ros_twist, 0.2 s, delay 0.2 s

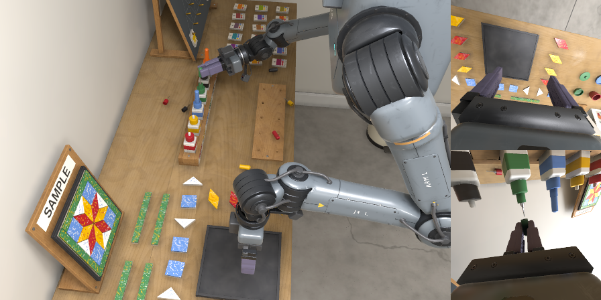R 426 -383 161, 88 43 -21, -44 90 0, 12. L 220 290 209, 0 0 -100, 0 100 0, 94. Base. Camera 218 822 1119, 7 -67 -74, -99 -11 0

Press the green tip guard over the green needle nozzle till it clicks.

right_twist: {linear: {x: 0.001, y: 0.001, z: -0.049}, angular: {x: 0.00, y: 0.00, z: 0.00}}
right_gripper: {position: 0.000}
left_twist: {linear: {x: 0.000, y: 0.000, z: 0.000}, angular: {x: 0.00, y: 0.00, z: 0.00}}
left_gripper: {position: 0.094}
cmd_vel: {linear: {x: 0.000, y: 0.000}, angular: {z: 0.00}}
